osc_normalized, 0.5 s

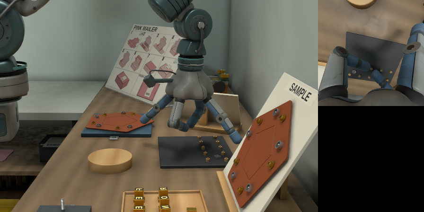R 535 -199 50, -2 2 -100, 84 54 0, 12, tips 0 -16 127, 124 0 138, 0 16 127, -124 0 138. Base. Camera 81 -976 358, 42 87 -26, 90 -44 0

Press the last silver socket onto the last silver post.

[0.211, -0.399, -0.119, 0.000, 0.004, 0.332, 0.84, 0.000, 0.000, 0.000, 0.000, 0.000, 0.000, 0.000, 0.000, 0.000, 0.000, 0.000, 0.000, 0.000, 0.000, 0.000]
